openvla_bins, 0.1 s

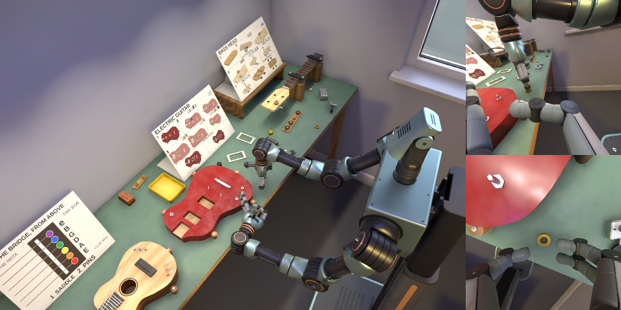R 139 129 1835, 6 67 74, 12 -74 66, 36, tips 0 -27 129, 12 26 131, -12 26 131. L 130 212 1665, 45 -56 70, 87 45 -20, 56, tips 0 -28 107, 12 -102 130, -12 -100 131. Base. Camera 1497, -6 -67 -74

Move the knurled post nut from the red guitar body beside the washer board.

128 132 133 128 128 128 73 128 128 128 128 128 128 128 128 128 128 128 128 128 128 128 114 128 128 128 128 128 128 128 128 128 128 128 128
